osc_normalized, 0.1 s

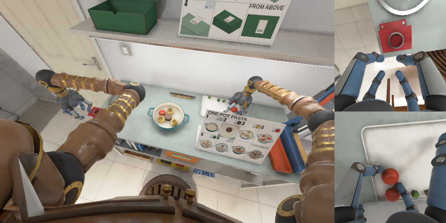R 789 -461 25, 0 0 -100, 81 59 0, 62, tips 0 -41 179, 146 0 158, 0 41 179, -146 0 157. L 475 648 171, 0 0 -100, 50 -87 0, 54, tips 0 37 179, 36 0 179, 0 -36 179, -36 0 179. Base. Camera 111 10 818, 58 9 -81, 15 -99 0

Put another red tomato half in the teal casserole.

[0.000, 0.000, 0.000, 0.000, 0.000, 0.000, 0.45, 0.000, 0.038, 0.000, 0.000, 0.000, 0.000, 0.000, -0.045, 0.000, 0.000, 0.000, 0.000, 0.000, 0.000, 0.000, 0.000, 0.000, 0.000, 0.45, 0.000, 0.000, 0.000, 0.000, 0.000, 0.000, 0.000, 0.000, 0.000, 0.000, 0.000, 0.000, 0.000, 0.000, 0.000]
